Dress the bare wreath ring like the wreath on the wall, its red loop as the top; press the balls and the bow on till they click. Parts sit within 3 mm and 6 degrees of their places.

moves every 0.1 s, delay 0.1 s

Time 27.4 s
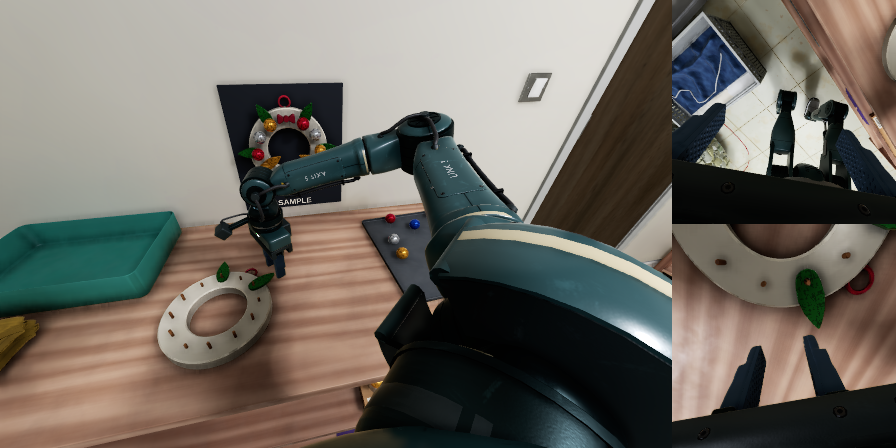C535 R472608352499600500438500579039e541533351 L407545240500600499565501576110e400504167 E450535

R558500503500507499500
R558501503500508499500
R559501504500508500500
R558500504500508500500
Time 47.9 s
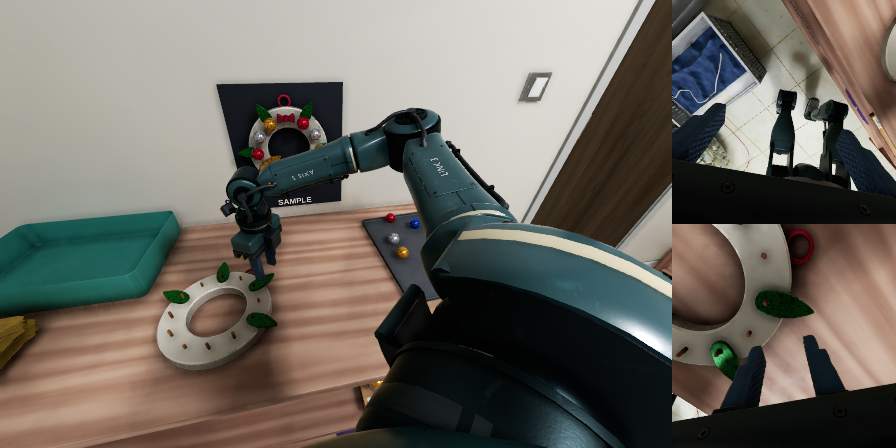C535 R466607351499600501532500595039e535532350 L407545240500600500565500576110e400504167 E450535

R556500511
R556501511
R556500511
R557500510500501500500
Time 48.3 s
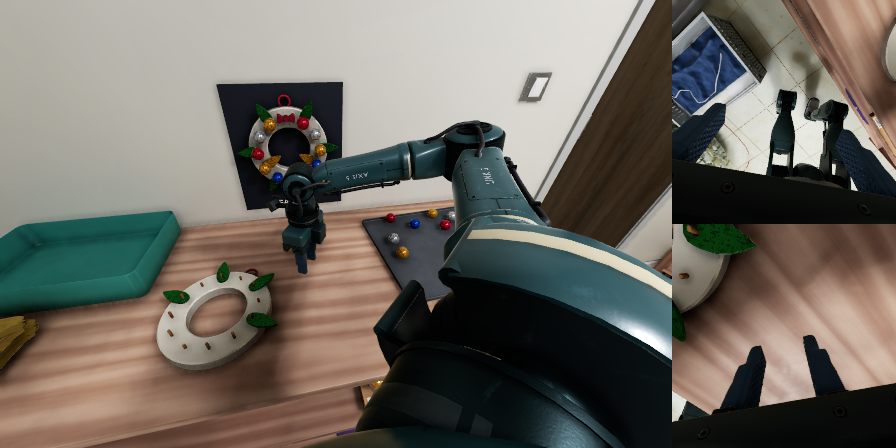C535 R490607355500600500533500594039e560536348 L407545240500600500565500576110e400504167 E450535

R556500510
R556501511
R556500511
R556500510
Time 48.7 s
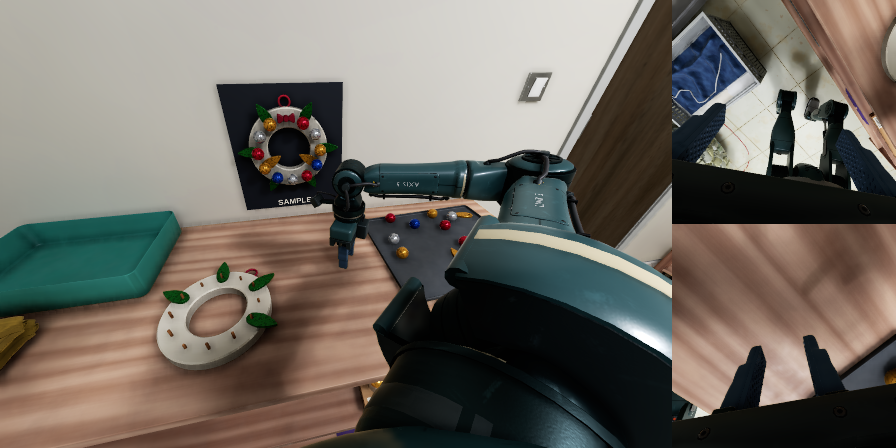C535 R514607360499600500534500594039e582545337 L407545240500600500565500576110e400504167 E450535

R556500511500501499500e533525465
R556501511
R556501510
R556500510
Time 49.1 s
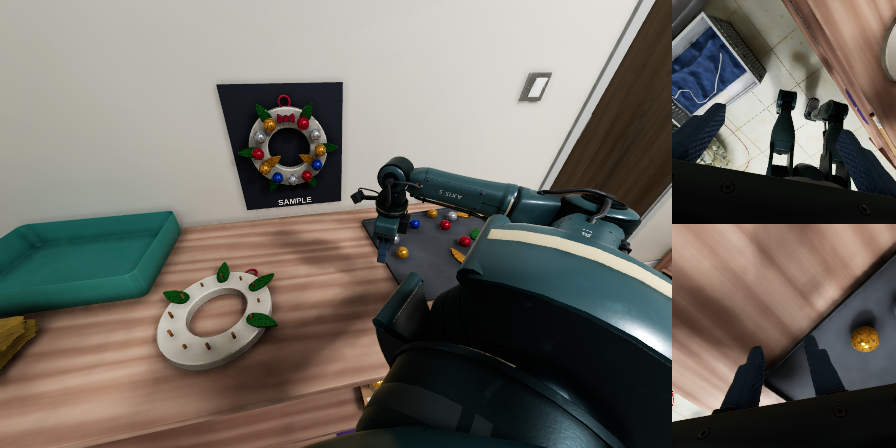C535 R537607364500600500535500594039e597555322 L407545240500600500565501576110e400504167 E450535

R556500511e516512471
R556500511500501500500e512512474
R556500511e510509477
R556500511e508504481
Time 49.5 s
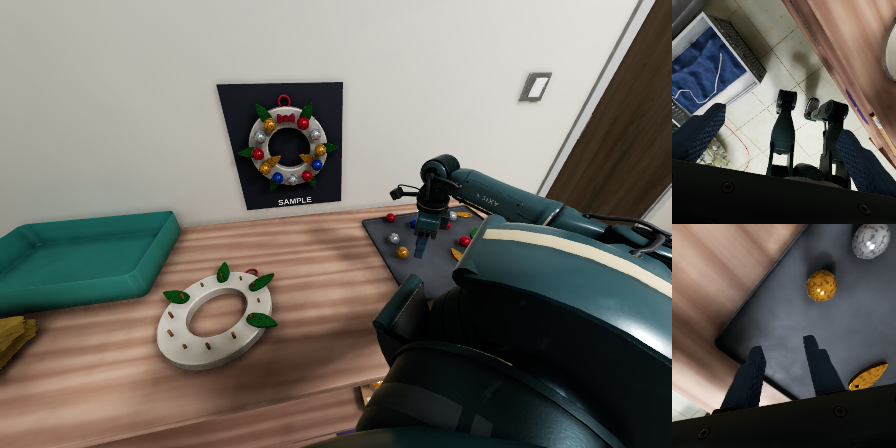C535 R561607368499600500536500593039e604560309 L407545240500600500565501576110e400504167 E450535

R555501510e506503485
R555500510e505499489
R556500511500501499500e504497492
R556500511e502497496
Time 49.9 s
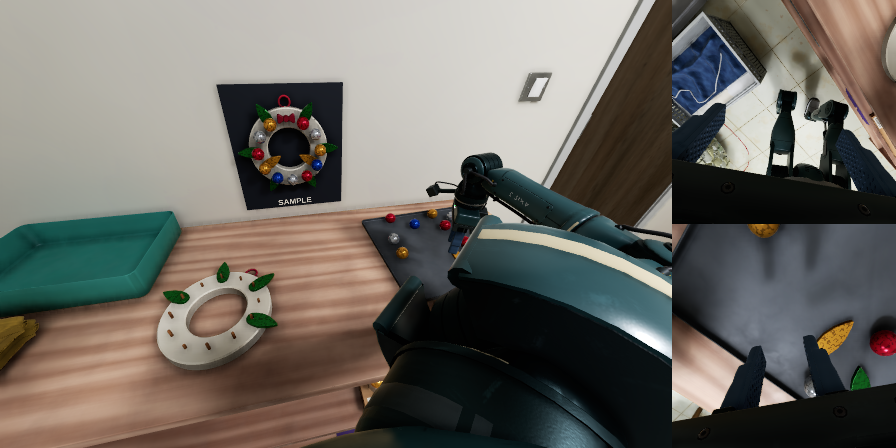C535 R585607373499600500536501593039e607561302 L407545240500600499565501576110e400504167 E450535

R555500511e500498500
R555500511501500500500
R555502512501501500500
R554505511
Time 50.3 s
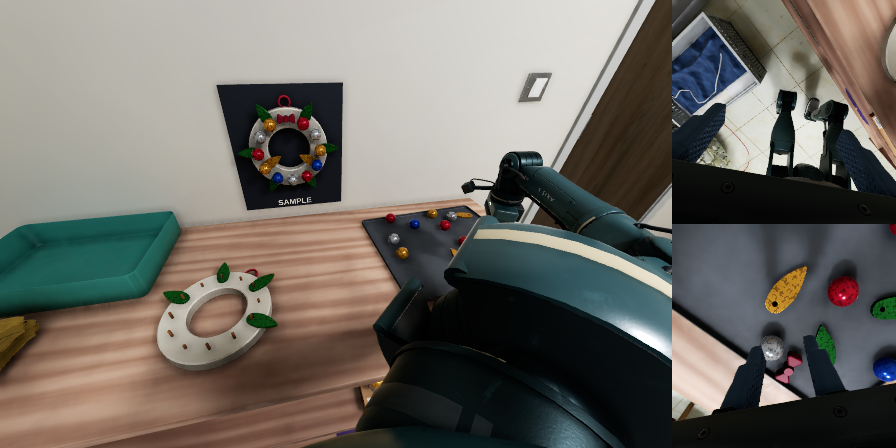C535 R608608377499600500537500593039e607560302 L407545240500600500565501576110e400504167 E450535

R547510510
R537514508e493498516
R522516506e493504512
R510515504
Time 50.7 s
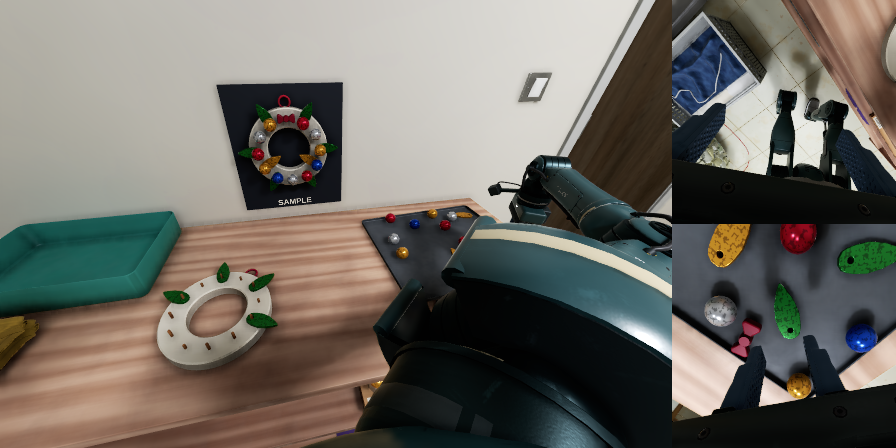C535 R627612380499600500538501593039e605557308 L407545240500600500565501576110e400504167 E450535

R503509502
hold
hold
hold
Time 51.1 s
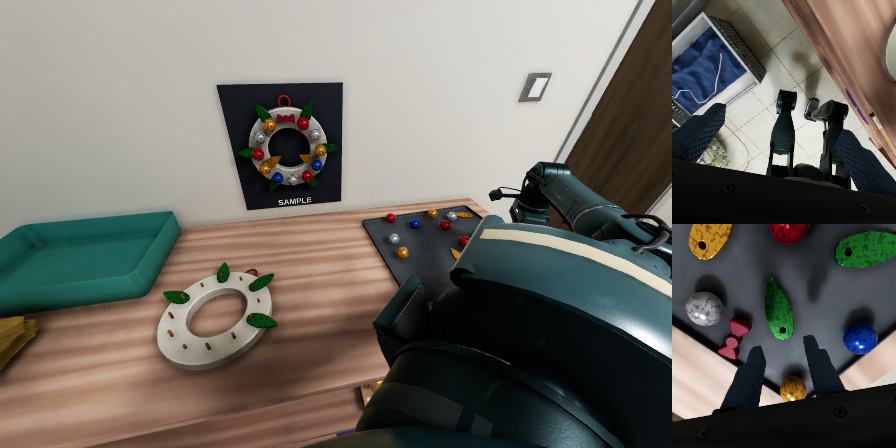C535 R628616381500600500537500593039e604559310 L407545240500600500565501576110e400504167 E450535

R500516500
R500531500500499499500
R500530501
R500519501500499500500
